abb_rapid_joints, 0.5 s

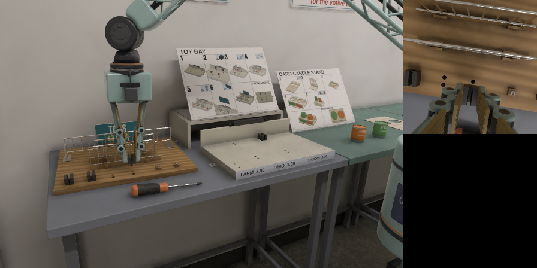R joints 28 49 80 0 49 65, 842 -435 85, 3 -1 -100, -100 6 -3, 22. Torso joints 126. Base. Camera 1006 392 411, -41 -86 -31, -90 43 0
MoveAbsJ [28.3,49.0,80.4,0.3,49.0,64.9], vmax, fine, tool0;
g_MoveTo 22.5;
Set_torso [126.5];
Set_base [0.0,0.0,0.0];

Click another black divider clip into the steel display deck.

MoveAbsJ [31.4,40.9,98.1,0.3,40.8,61.3], vmax, fine, tool0;
g_MoveTo 0.0;
Set_base [-0.1,0.0,0.0];
